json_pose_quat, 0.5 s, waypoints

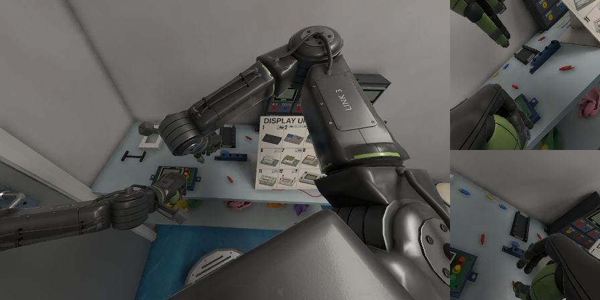R 404 -101 201, 0 1 -100, 76 -65 -1, 19, tips 15 30 124, 24 64 125, 6 64 125, -10 41 66, -22 39 59. L 363 1 90, 8 -10 -99, -75 65 -13, 0, tips 21 -44 80, 18 -48 125, 6 -44 74, -10 -40 66, -23 -38 60. Base. Head -25 49. Camera 93 -33 596, 59 -27 -76, -42 -91 0
{"right": {"position": [0.404, -0.101, 0.201], "rotation": [0.004, -0.909, -0.417, -0.001], "gripper": 0.019, "thumb": [0.015, 0.030, 0.124], "index": [0.024, 0.064, 0.125], "middle": [0.006, 0.064, 0.125], "ring": [-0.010, 0.041, 0.066], "little": [-0.022, 0.039, 0.059]}, "left": {"position": [0.363, 0.001, 0.090], "rotation": [0.013, -0.413, 0.908, -0.063], "gripper": 0.000, "thumb": [0.021, -0.044, 0.080], "index": [0.018, -0.048, 0.125], "middle": [0.006, -0.044, 0.074], "ring": [-0.010, -0.040, 0.066], "little": [-0.023, -0.038, 0.060]}, "base": [0.000, 0.000, 0.000], "head": [-0.436, 0.864]}

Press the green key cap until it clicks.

{"right": {"position": [0.404, -0.101, 0.202], "rotation": [0.002, -0.909, -0.418, -0.001], "gripper": 0.018, "index": [0.024, 0.064, 0.126], "ring": [-0.010, 0.040, 0.066], "little": [-0.021, 0.039, 0.059]}, "left": {"position": [0.427, 0.044, 0.083], "rotation": [0.028, -0.277, 0.953, -0.124], "middle": [0.006, -0.043, 0.074], "ring": [-0.010, -0.040, 0.067]}, "head": [-0.434, 0.863]}
